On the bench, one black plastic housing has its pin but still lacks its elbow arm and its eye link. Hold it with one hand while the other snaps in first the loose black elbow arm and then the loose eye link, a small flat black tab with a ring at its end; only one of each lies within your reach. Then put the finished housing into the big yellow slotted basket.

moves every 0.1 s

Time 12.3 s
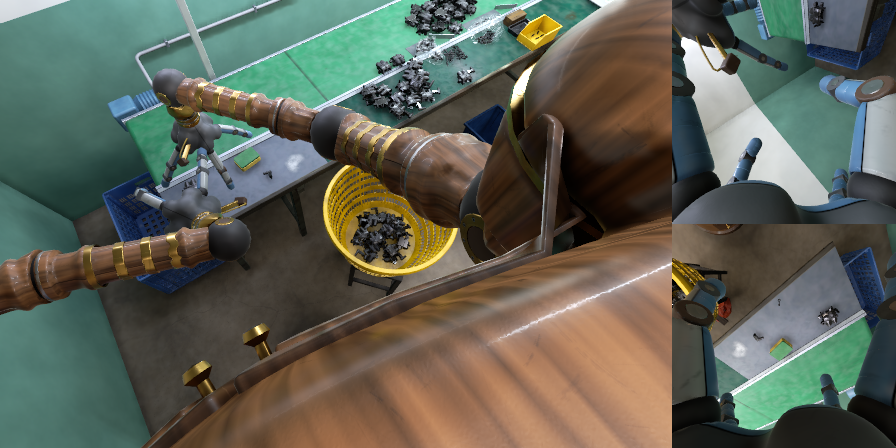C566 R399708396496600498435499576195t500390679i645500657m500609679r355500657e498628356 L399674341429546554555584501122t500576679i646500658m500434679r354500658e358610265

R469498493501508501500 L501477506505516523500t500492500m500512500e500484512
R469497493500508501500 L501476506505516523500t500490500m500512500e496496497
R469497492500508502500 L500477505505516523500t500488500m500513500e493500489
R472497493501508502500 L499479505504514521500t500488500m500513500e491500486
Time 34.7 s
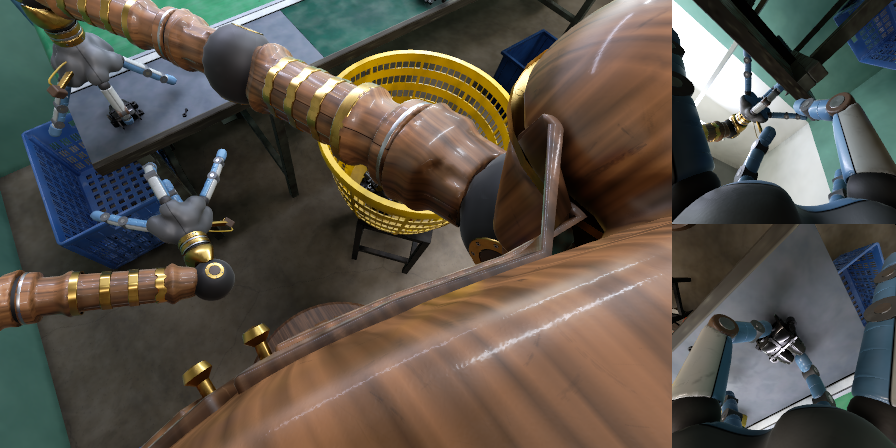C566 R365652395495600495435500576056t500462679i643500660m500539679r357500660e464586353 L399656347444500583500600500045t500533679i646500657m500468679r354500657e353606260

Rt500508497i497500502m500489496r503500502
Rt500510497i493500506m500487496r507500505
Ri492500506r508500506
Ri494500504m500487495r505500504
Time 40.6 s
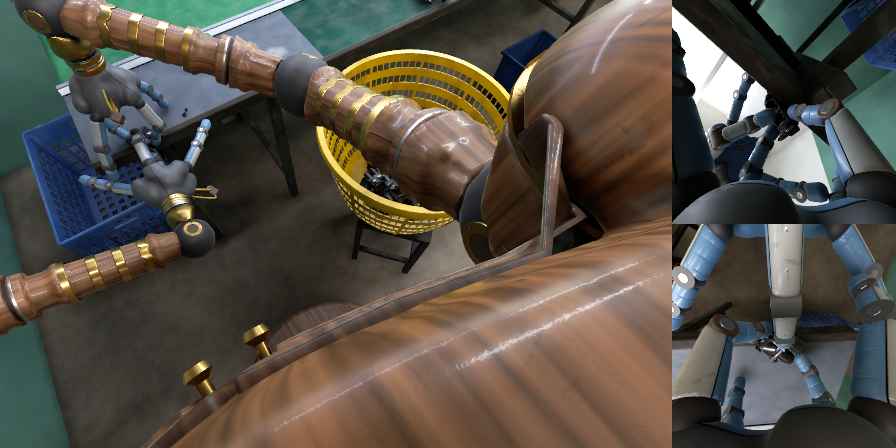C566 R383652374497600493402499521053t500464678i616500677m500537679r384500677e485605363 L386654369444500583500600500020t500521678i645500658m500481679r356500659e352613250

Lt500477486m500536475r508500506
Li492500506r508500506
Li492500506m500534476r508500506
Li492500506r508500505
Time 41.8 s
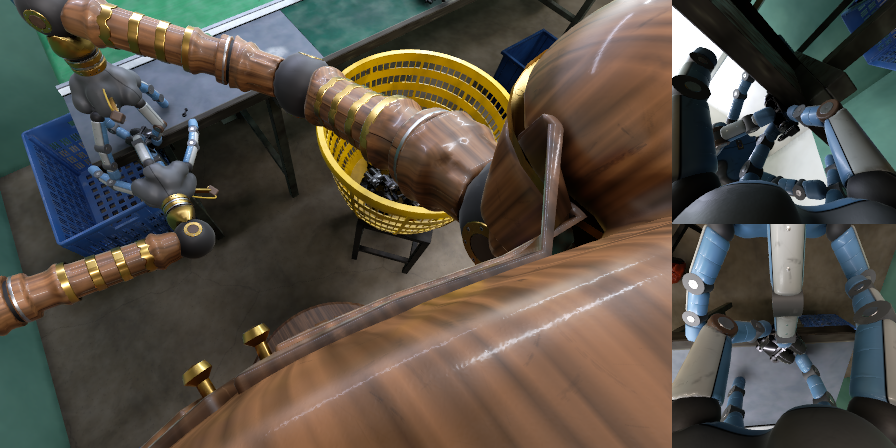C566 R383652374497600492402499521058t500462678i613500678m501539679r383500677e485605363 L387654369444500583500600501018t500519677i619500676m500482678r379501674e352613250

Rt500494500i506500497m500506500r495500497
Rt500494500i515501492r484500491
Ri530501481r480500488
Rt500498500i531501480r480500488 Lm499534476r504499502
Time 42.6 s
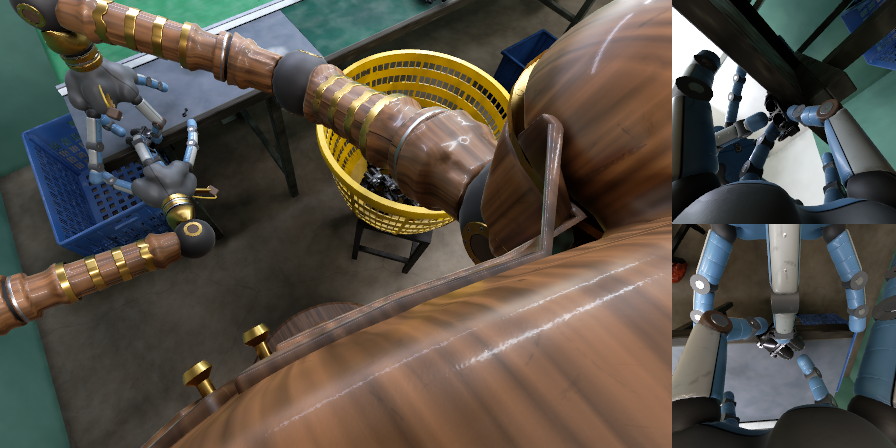C566 R383648374498600493402499521069t500456678i648500656m501545679r356500659e485604364 L387654369444500583500600500018t500520678i616500677m500482678r384500677e352613250

R501476499e500477510
R501478500e500478509
R501486500e499485505
R501494500e499492502
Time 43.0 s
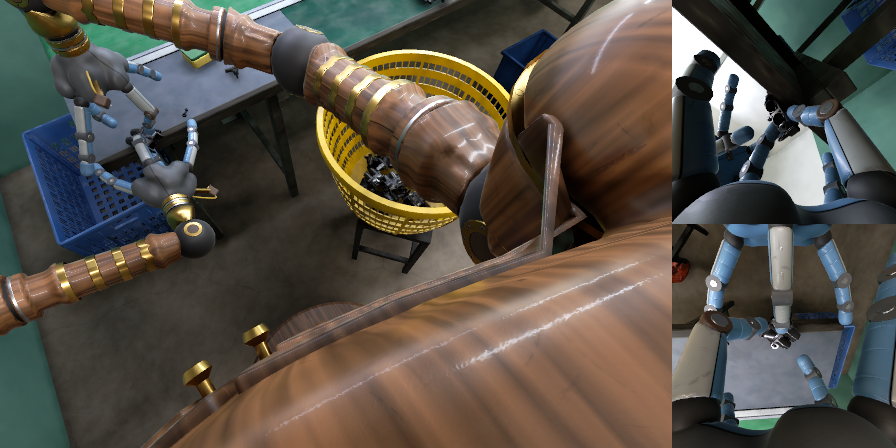C566 R383641374498600493402499521069t500456678i645500659m501545679r355500658e485596367 L387655369444500583500600500018t500520678i616500677m500482678r384500677e352613250

hold
hold
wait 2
R501499500
R500499500
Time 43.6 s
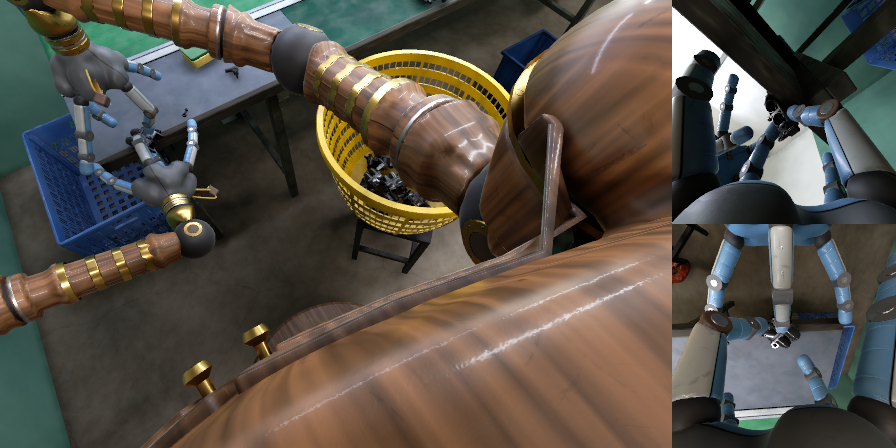C566 R383641374498600493402499521069t500456678i645500659m501545679r355500658e485596368 L387655369444500583500600500018t500520678i616500677m500482678r384500677e352613250

hold
hold
hold
R504487502t500504500m499495500e502486506
R508477507500498500500t500510500m499489500e507475512
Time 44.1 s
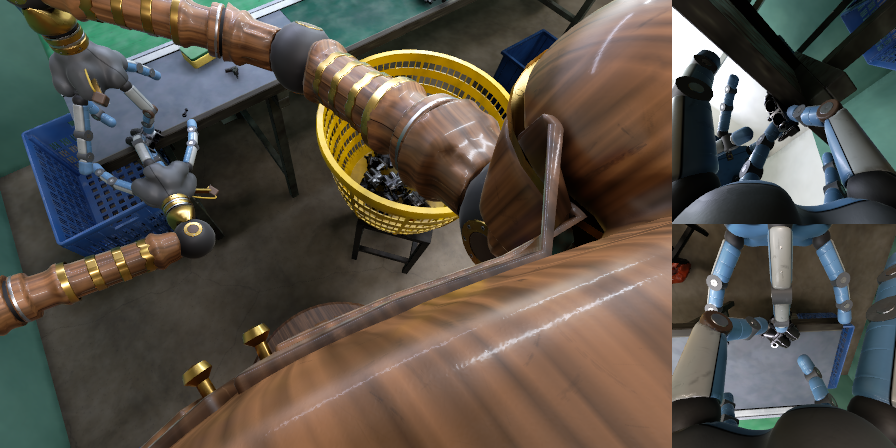C566 R383640374498600493402499521068t500456678i645500659m500544679r355500658e486593369 L387655369444500583500600500018t500519677i616500677m500482678r384500677e352613250

R520479523501493501500t500511500m500489500e518473519
R532489538500489500500t500511500m500488500e528480520
R540494547500488500500t500511500m500488500
R540498546500487500500t500501500m500498499
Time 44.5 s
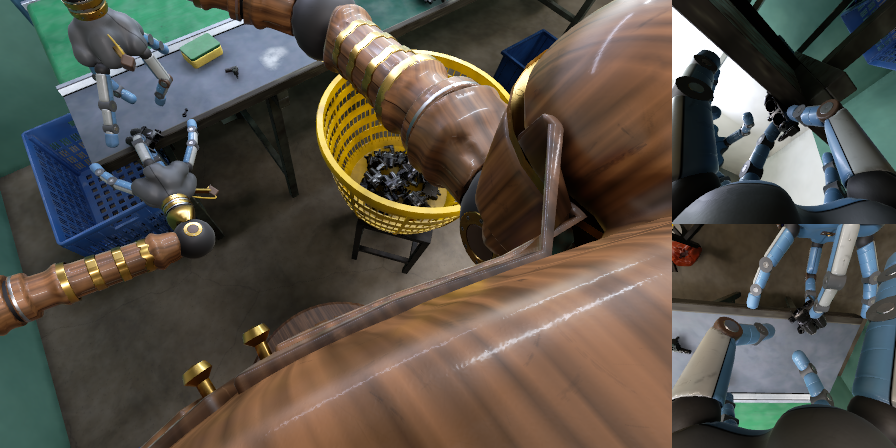C566 R392634386498600493400499509044t500468679i645500659m500532679r355500658e497585377 L387655369444500583500600500018t500520677i616500677m500482678r384500677e352613250

R539499545501487499500t500504498i499500501m500493497r502500502
R539499546501488499500t500503500i501500499m500496500r499500500e525493511
R539499546501488500500t500503501m500497501e525491511
R540498546501487500500t500502501m500498501
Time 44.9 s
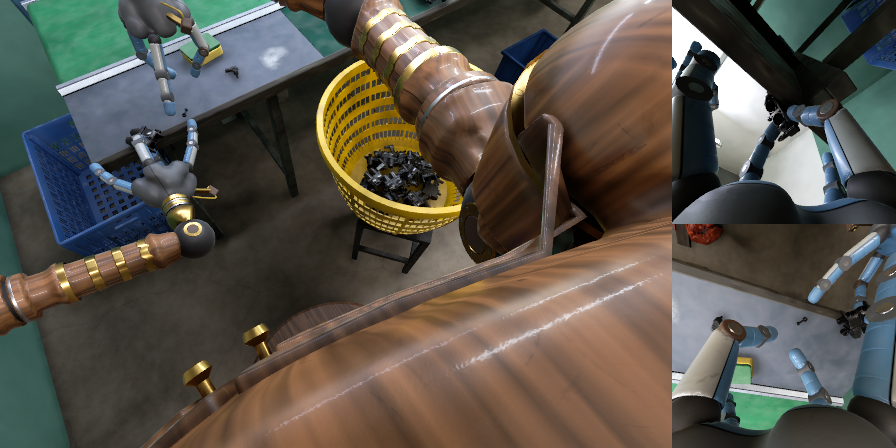C566 R411634409500600494401499487031t500474678i644500659m500525678r354500657e510583382 L387655369444500583500600500018t500520677i616500677m500482678r384500677e352613250

R540499545501487499500m500498499
R538500544502488499500t500505498i500499500m500493497r503500502
R532506537502490500500t500501500i502500498m500499500r501500500
R525512528501493500500t500503499i500500499m500496499r502500502e510498503
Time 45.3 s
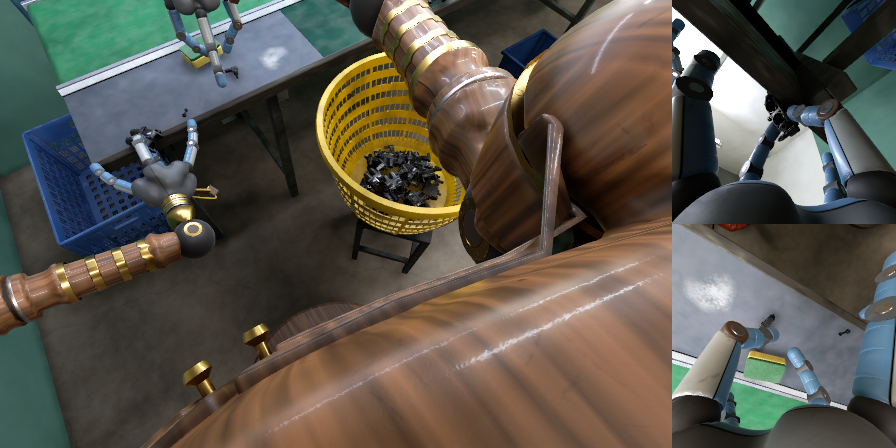C566 R427635428501600495405499469024t500477678i644500660m500521677r356500659e519582385 L386655369444500583500600500018t500520678i616500677m500482678r384500677e351613250

R514517515501496499500t500505498i497500503m500493497r506500505
R505516505t500500501i503500497m500501500r499500499
R500511499i505500496m500504502r498500498
hold
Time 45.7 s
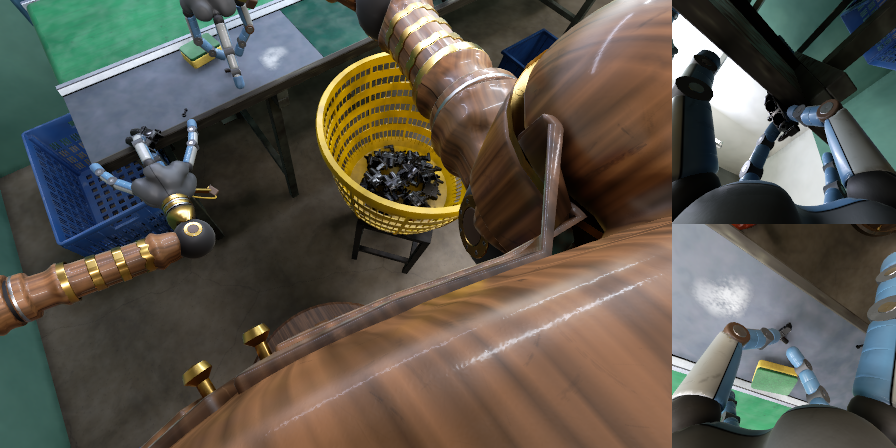C567 R431641432502600496406500465023t500478678i644500660m500520677r357500660e521583385 L387655368444500583500600500018t500520677i616500677m500482678r384500677e352613250

hold
Rt500499500i501500499
hold
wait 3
R499499498
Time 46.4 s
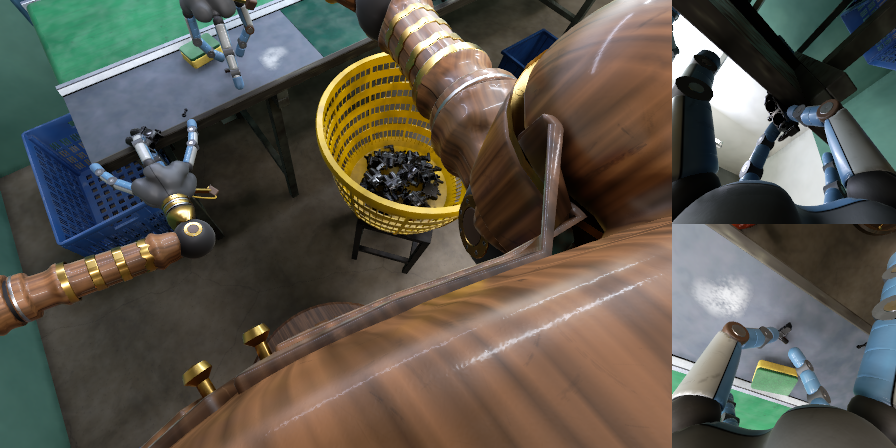C566 R431641432502600496406500466027t500476679i646500658m500523678r355500658e521583385 L386655369444500583500600500018t500520677i616500677m500482678r384500677e351613250

hold
hold
hold
R500505499
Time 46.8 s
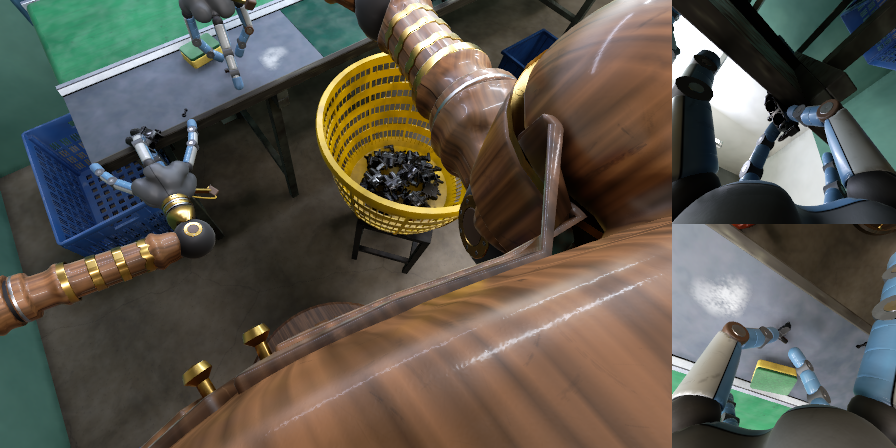C566 R430641432502600496406500466027t500476679i646500658m500523678r355500658e521583385 L386655368444500583500600500018t500520677i616500677m500482678r384500677e351613250

R500512498
R500520498500501500500
R500523498
R500519498
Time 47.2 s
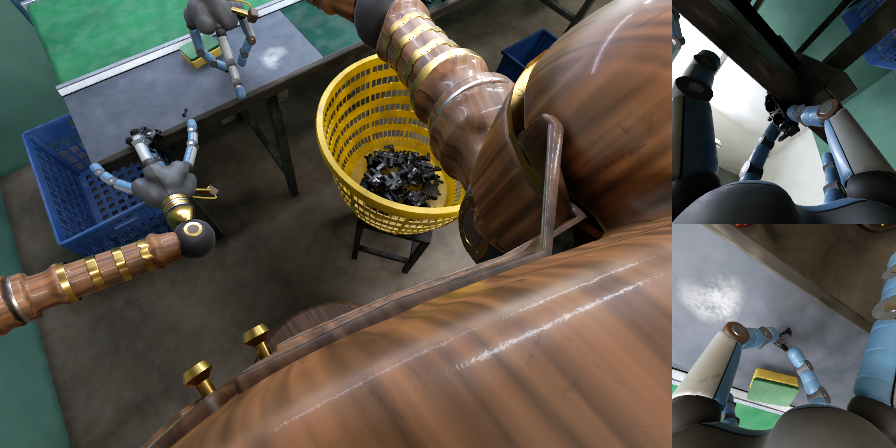C566 R430649431502600496406500466027t500476679i646500658m500523678r355500658e520587384 L386655369444500583500600500018t500520677i616500677m500482678r384500677e351613250

R500512499
R500505499
hold
hold
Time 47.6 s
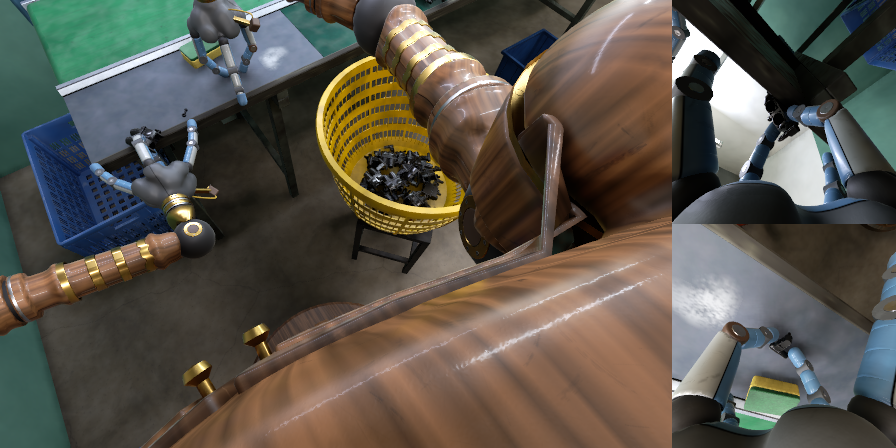C566 R430653431502600496406500466027t500476679i646500658m500523678r355500658e520589383 L386655368444500583500600500018t500520677i616500677m500482678r384500677e351613250

Rt500503500m500498500
Rt500505500m500496500
Rt500505500
Rt500505500m500495500
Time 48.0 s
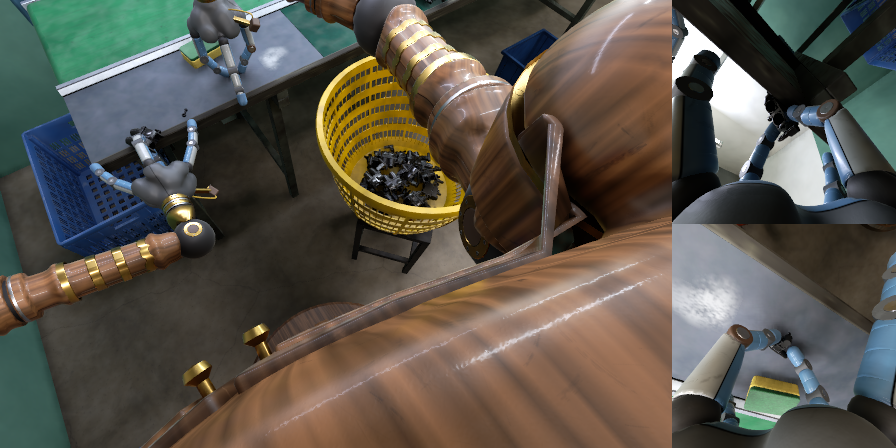C566 R430653431502600496406500466019t500481679i646500658m500520679r355500658e520589383 L386655369444500583500600500018t500520677i616500677m500482678r384500677e351613250

Rt500505500m500495500
Rt500505500m500495500
Rt500505500m500495500
Rt500505500m500495500
